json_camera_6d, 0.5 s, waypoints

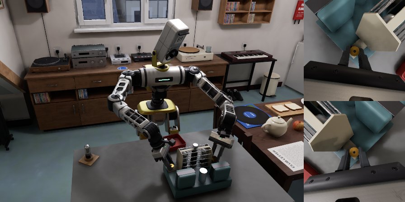R 90 312 1079, 46 85 26, -33 44 -84, 23. L 319 287 1134, -33 94 6, -77 -30 56, 23. Base. Camera 856, 1 -88 -47
{"right": {"position": [0.090, 0.312, 1.079], "rotation": [0.824, -0.299, -0.482, -0.331, 0.437, -0.837], "gripper": 0.023}, "left": {"position": [0.319, 0.287, 1.134], "rotation": [-0.543, -0.135, -0.829, -0.774, -0.303, 0.556], "gripper": 0.023}, "base": [0.000, 0.000, 0.000]}

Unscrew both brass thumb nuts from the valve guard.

{"right": {"position": [0.090, 0.313, 1.077], "rotation": [0.870, -0.461, -0.172, 0.074, 0.468, -0.881], "gripper": 0.033}, "left": {"position": [0.319, 0.288, 1.135], "rotation": [-0.229, -0.055, -0.972, -0.962, -0.137, 0.235], "gripper": 0.033}, "base": [0.000, 0.000, 0.000]}
